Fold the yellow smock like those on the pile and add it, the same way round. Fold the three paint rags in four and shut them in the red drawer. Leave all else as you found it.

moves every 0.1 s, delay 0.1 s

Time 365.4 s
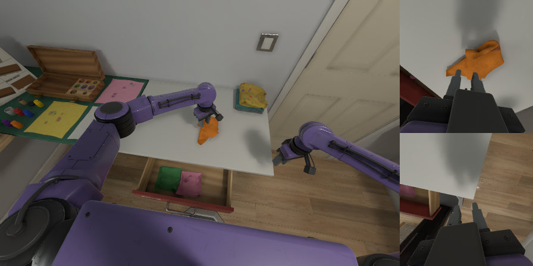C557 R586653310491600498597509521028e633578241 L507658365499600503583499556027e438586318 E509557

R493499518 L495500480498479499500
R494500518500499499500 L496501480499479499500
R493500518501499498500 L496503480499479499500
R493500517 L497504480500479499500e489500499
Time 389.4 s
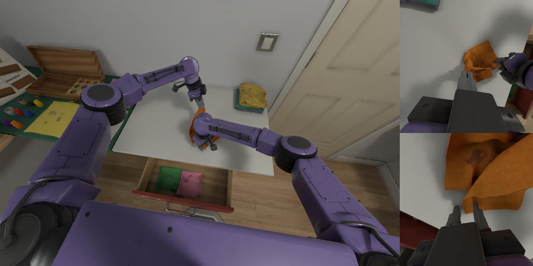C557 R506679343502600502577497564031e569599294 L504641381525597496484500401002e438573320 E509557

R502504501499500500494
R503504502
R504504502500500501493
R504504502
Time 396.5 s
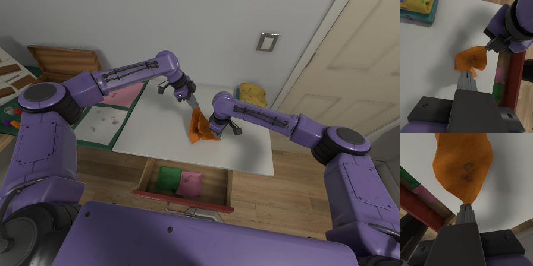C557 R524648341500600500562500579002e590585293 L497624364544590493483500401002e412566313 E509557

R533454489500487499500 L495473469499500494500
R531454488500487499500e528477486 L495477469499500495500
R529455487499487500500e527479484 L495481468499501495500
R525457486499487500500e523480485 L495484467498501496500
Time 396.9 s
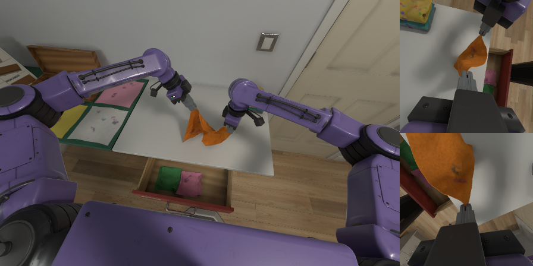C557 R534633338500600501550499587002e602577288 L495615355550586493484501401002e401564308 E509557

R522459485499487500500e518480486 L496486468498501496500
R517462483499485499500e516484487 L496488469499500496500
R514465481499484499500 L496490471499500497500
R510469479499485499500 L497493473499500497500
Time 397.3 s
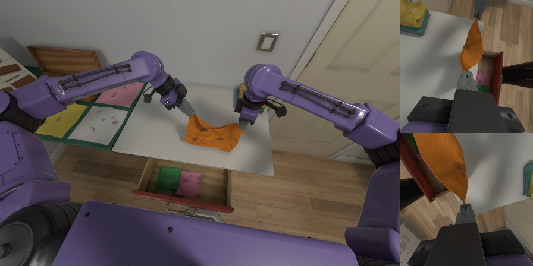C557 R543617332500600501532500595002e609570282 L493609342555583492484501401002e393563302 E509557

R507473479499487500500 L498495476
R504483486499491500500 L498497485499501498500
R502492494 L499499493
L500500499
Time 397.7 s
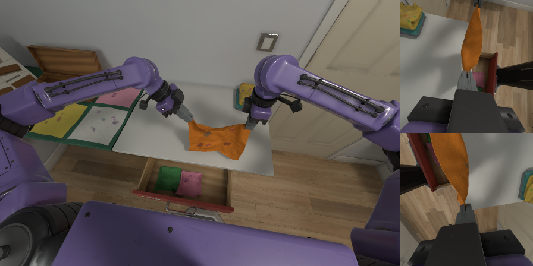C557 R545608325500600500517500599002e614565278 L492608334557582491483500401002e388563298 E509557

hold
R500500500
hold
hold
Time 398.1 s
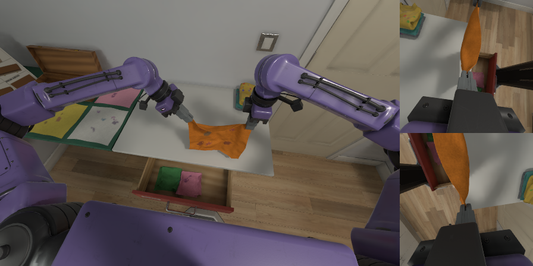C557 R545608325500600500517500599002e614565278 L492608334557582490483500401002e388563297 E509557

hold
hold
hold
hold
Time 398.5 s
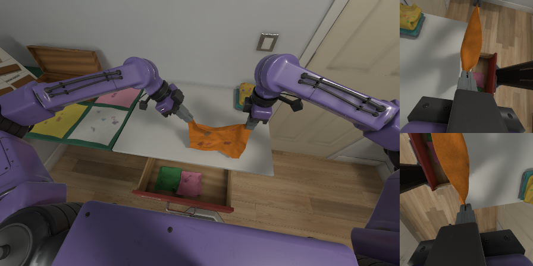C557 R545608325500600500517500599002e614565278 L492608334557582490483500401002e388563297 E509557

hold
hold
hold
hold
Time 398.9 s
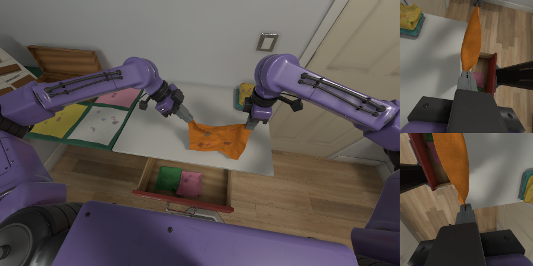C557 R545608325500600500517500599002e614565278 L492608334557582490483500401002e388563297 E509557

hold
hold
hold
hold
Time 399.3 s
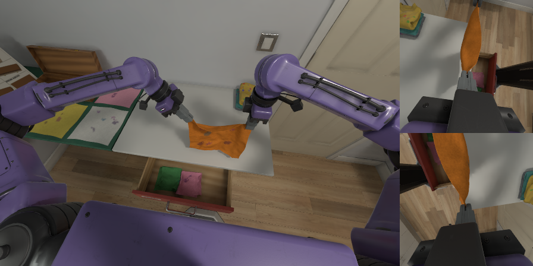C557 R545608325500600500517500599002e614565278 L492608334557582490483500401002e388563297 E509557

hold
hold
hold
hold
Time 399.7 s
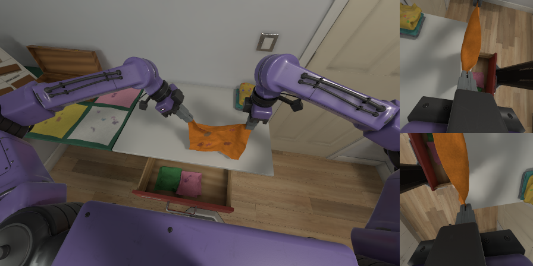C557 R545608325500600500517500599002e614565278 L492608334557582490483500401002e388563297 E509557

hold
hold
hold
hold
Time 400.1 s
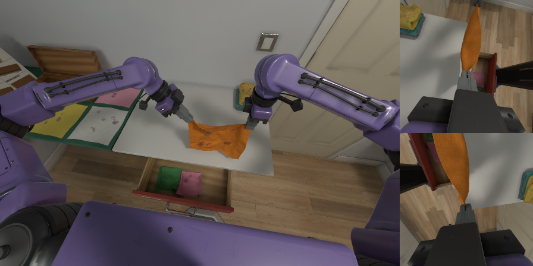C557 R545608325500600500517500599002e614565278 L492608334557582490483500401002e388563297 E509557

hold
hold
hold
hold
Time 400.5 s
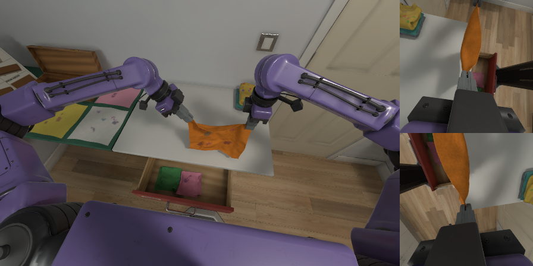C557 R545608325500600500517500599002e614565278 L492608334557582490483500401002e388563297 E509557

hold
R503508497 L496508498
R505517495 L494517497
R506523498e505516496 L494523501
R505522506 L497522507
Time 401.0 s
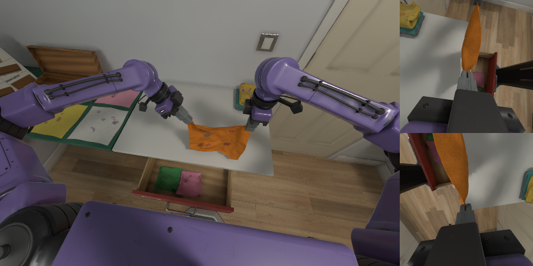C557 R546611324500600500517500599002e615566277 L491610334557582490483500401002e387564296 E509557

R505520518 L500521519
R506519528501500500500 L503519529501500500500
R506518534502500499500 L505518535502500500500e517508517
R507517537503500499500 L506516536503499500500e518509517
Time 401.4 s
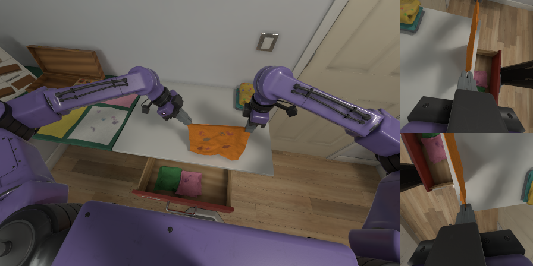C557 R548617328500600499517501599002e614571278 L491617338557582490483500401002e390566299 E509557

R506516538504500499500 L506516537504499500500
R506516539505500500500e487516510 L506516538505499499500
R506518539505500500500e486517510 L506518539505500499500
R507520539505499500500e485517510 L506520539504500499500
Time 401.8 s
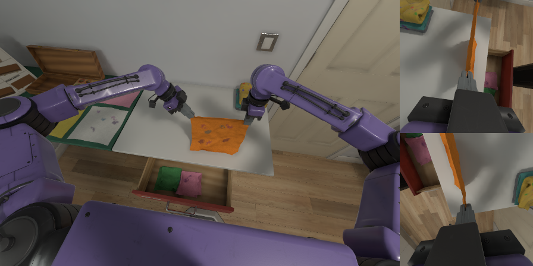C557 R551624343501600503517497598002e609575282 L493624353557582494483504401002e396569305 E509557

R507522539505499499500e484514510 L506522539504500500500
R506523538505500499500e482513511 L506523538504499500500
R505525536505500499500e482515509 L506524536504499500500
R505525534 L506525534504499499500
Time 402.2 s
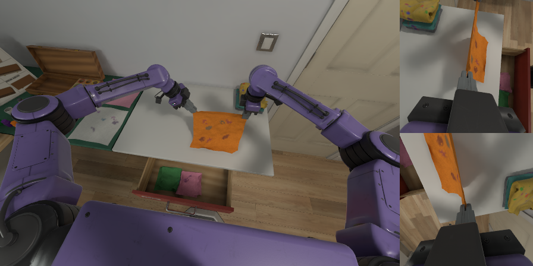C557 R553633357502600508517492598002e603581286 L495632367558582497483508402002e405574310 E509557

R505526531504500499500 L505526532504500499500
R505527530505500499500 L504528530505500499500
R504527527505500499500 L504527528
R504526526505500500500 L504526525504499500500
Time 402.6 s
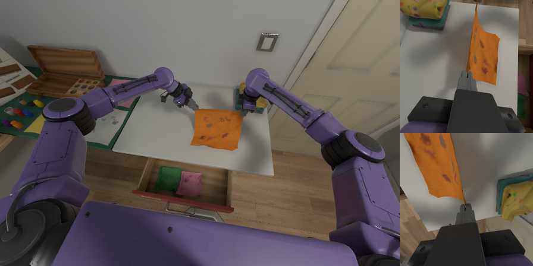C557 R555642369503599512517488598002e596586290 L498642379559581500483513402002e414580314 E509557

R504525523505500500500e483512505 L504524523504499500500
R504524520505500499500e483512505 L503524521505499500500
R503522518505500499500e484511504 L503523518505500499500
R502519515 L502520515504500499500
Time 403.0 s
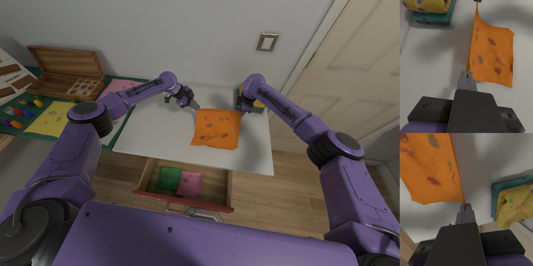C557 R557652378503599517517483597002e589589292 L499651387559581504483517403002e424585316 E509557

R501512510503500500500 L501513510
hold
L501500501501499500500
hold
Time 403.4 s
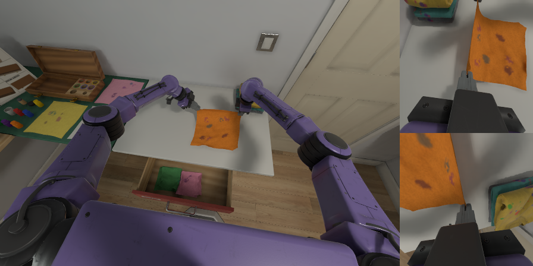C557 R557657382504598520516480597002e585591293 L500657391560580506483520403002e430589316 E509557

hold
hold
R498495492499500500500 L498495492499500501500
R496490482498499500500 L496490482498499502500e474492496
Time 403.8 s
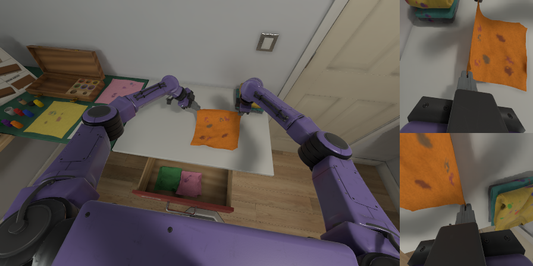C557 R557657382504598520516479596002e585591293 L500657392560580507484521403002e429589316 E509557

R494487473497499500500 L494487472497499502500
R493488469496499501500 L493488467497499502500
R492492466495499501500e521500490 L492492464496499503500
R492497465495499501500e520502489 L492497462495499503500
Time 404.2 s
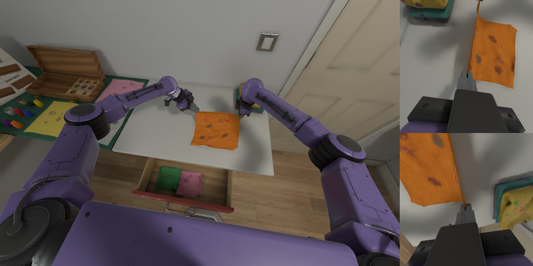C557 R556654375503598518516482597002e592590290 L498654385558581506485518403002e419585315 E509557

R492506463495498501500e519505488 L492505460495499503500
R492514461495498501500e517507487 L492513458496498503500
R492521461495498500500e514510487 L492520458496498503500
R493523464496499500500e512510488 L492523461497499503500
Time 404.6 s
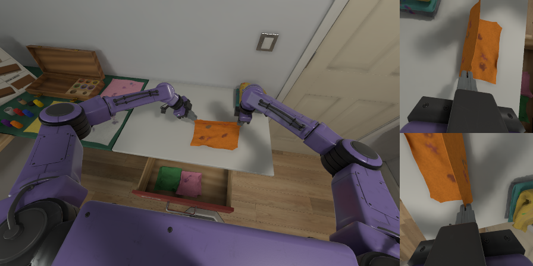C557 R552655361502599512514488598002e600592286 L495654369554584503486512402002e408581311 E509557

R493526468e510511488 L493526465497499502500
R494526471499499501500e509512488 L494527469
R495527475 L494528472499499501500
R495527478 L494527475
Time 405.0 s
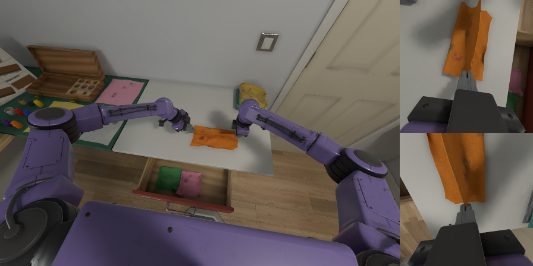C557 R550664348502600509513491599002e604596281 L492663356552585501488509401002e403582308 E509557

R496525482499499500500 L495525479
R496523485 L496523484500500501500
R497514491 L498515491
hold
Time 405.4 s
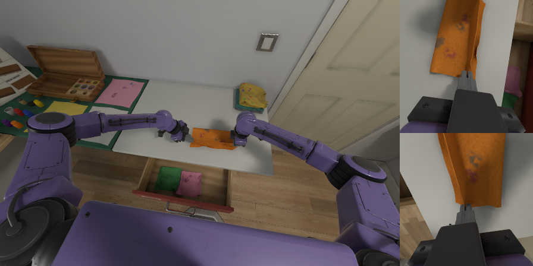C557 R548673341501600508512492599002e605599279 L490673348551586502489509401002e401585306 E509557

R500501499
L500500499
hold
hold
hold
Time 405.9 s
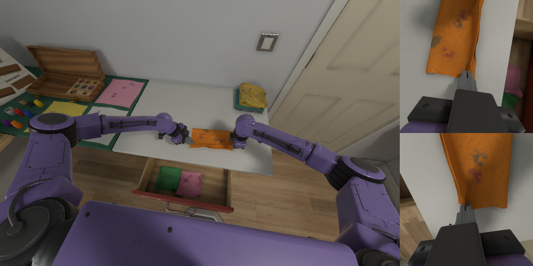C557 R548675340501600508512492599002e605600278 L490675347551586502488509401002e401585306 E509557

R500500500500498500500 L500500496500498500500e496502497
R500500500500496500500 L499500492500496500500
R500500499500495500500 L499501490500495500500
R500500499501495500512 L498500491500495500512
R500501498 L499500493
